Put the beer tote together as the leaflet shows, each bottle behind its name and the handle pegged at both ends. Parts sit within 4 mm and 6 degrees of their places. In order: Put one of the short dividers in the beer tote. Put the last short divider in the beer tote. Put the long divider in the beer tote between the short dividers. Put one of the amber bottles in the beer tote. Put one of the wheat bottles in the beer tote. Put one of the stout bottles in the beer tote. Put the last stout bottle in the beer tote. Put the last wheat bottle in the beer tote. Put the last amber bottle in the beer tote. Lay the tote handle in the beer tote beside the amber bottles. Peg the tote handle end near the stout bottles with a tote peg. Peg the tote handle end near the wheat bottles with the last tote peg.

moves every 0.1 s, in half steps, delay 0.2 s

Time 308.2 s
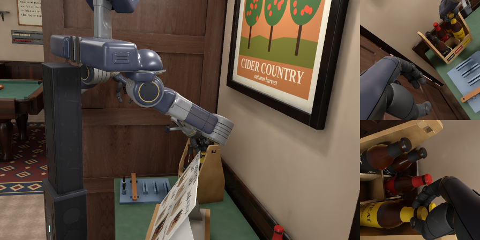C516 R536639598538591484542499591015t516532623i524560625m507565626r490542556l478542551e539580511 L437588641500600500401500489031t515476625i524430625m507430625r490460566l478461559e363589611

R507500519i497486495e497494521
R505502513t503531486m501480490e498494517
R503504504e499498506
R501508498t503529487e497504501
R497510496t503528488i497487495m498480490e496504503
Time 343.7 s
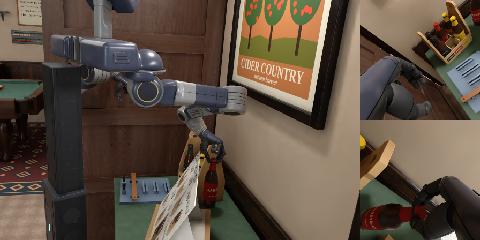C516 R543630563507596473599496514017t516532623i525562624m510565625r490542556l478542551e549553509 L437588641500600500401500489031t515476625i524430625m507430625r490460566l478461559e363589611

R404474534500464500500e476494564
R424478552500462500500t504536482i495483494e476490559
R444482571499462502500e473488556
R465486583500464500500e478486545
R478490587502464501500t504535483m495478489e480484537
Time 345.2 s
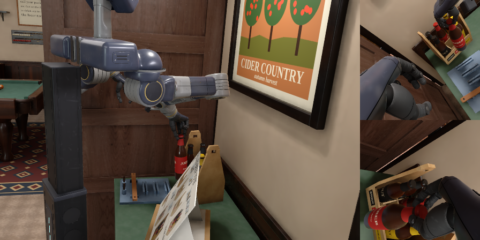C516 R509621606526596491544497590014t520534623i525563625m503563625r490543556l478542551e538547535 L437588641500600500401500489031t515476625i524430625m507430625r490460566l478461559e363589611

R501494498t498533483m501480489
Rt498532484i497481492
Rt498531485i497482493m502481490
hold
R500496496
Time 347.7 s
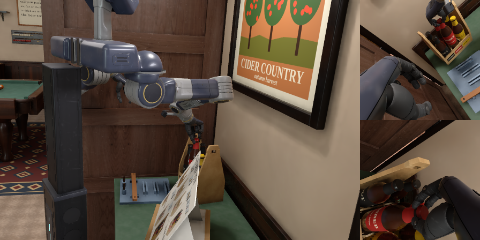C516 R528628613527596491542496591014t514534623i525560624m501565625r490543556l478542551e541549530 L437588641500600500401500489031t515476625i524430625m507430625r490460566l478461559e363589611

R502498496i496485494m504475486
R520506492
R534516485
R526530488
R511540492
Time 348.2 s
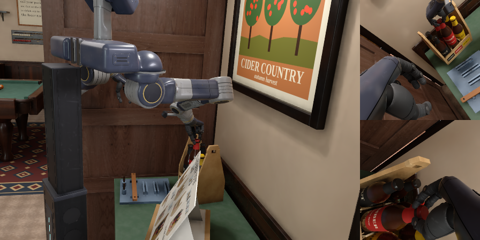C516 R529629613527596491542496591014t513533623i524560624m502565625r490543556l478542551e541549530 L437588641500600500401500489031t515476625i524430625m507430625r490460566l478461559e363589611

R501542494e494522508
R499538497e491522509
R499526497e492518507
R500514496e495508506
R496506498e496502509
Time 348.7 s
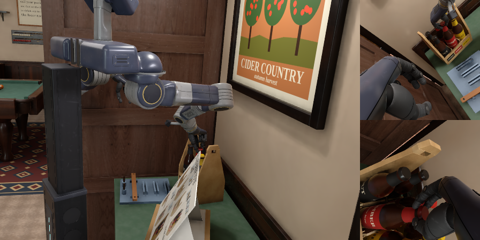C516 R532640612526596492542496591014t512533623i524559624m502565626r490543556l478542551e541556529 L437588641500600500401500489031t515476625i524430625m507430625r490460566l478461559e363589612

R489502499t503532485
R486502502
R485504504
R488502501
Rt504533485i497485494m503475485
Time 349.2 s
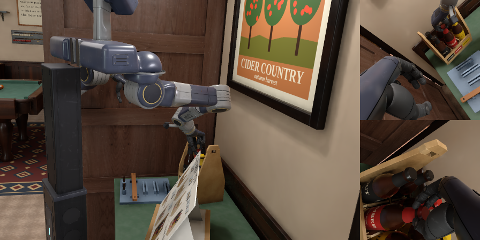C516 R531642613527596492542496591014t512533623i523559624m502565625r490543556l478542551e540557531 L437588641500600500401500489031t515476625i524430625m507430625r490460566l478461559e363589612

hold
hold
R500504496t503526490i498489496m501480490
Rt501510497i499497499m500493497
Rt501500500i500502500m499501500
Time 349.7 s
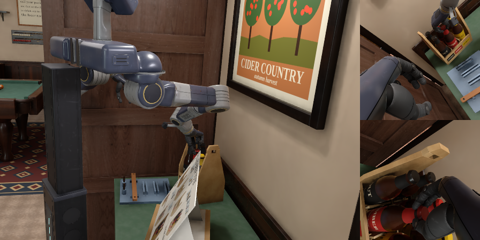C516 R529642613527596492542496591015t511532623i524558624m504565625r490543556l478542551e539558532 L437588641500600500401500489031t515476625i524430625m507430625r490460566l478461559e363589612

Rt501499499i500504500m500502500
Rt501497500i500505501m500503500
Rt501497500i500505501m500503500
Rt502494501i500508501m501505500r500498503l501499504
R499498497t503494501m502501500r500497504l500499503
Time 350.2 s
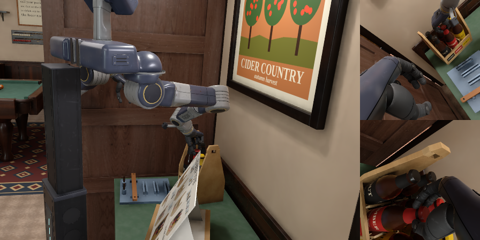C516 R529642613527596491542496591021t511529623i524561624m503568625r490543556l478542551e539558532 L437588641500600500401500489031t515476625i524430625m507430625r490460566l478461559e363589612

Rt503496501m502499500r500498507l501498506
Rt502499501i500502501m502498500l500499503
Rr500500504
Rm501500500l500500502
Rr500500502
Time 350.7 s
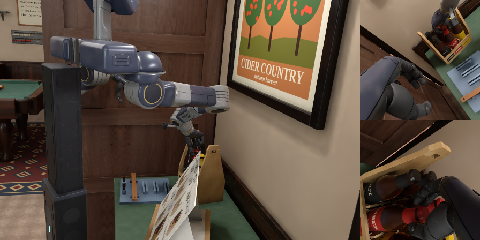C516 R529642613527596491542496591032t515523624i524569625m505570625r490540563l478540556e539558532 L437588641500600500401500489031t515476625i524430625m507430625r490460566l478461559e363589612

R499494497t500497500i500503500m500504500r500500502
R492474498t500496500i500505500m500505500l501500501
R486452502l501500501
R489446504e503466504
R492454507501504503500e500472504
R507470519505514504500e492492512
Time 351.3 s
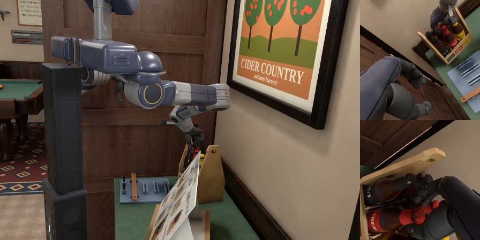C516 R528637614527596492542496591039t515520625i524574626m506574625r490540566l479539559e539555532 L437588641500600500401500489031t515476625i524430625m507430625r490460566l478461559e363589612

R523484531508522506500e486506520
R533492542509528509500e482512524
R536492549511530510500e478516527
R542492542511532510500e480516524
R543492534511532510500e481514522
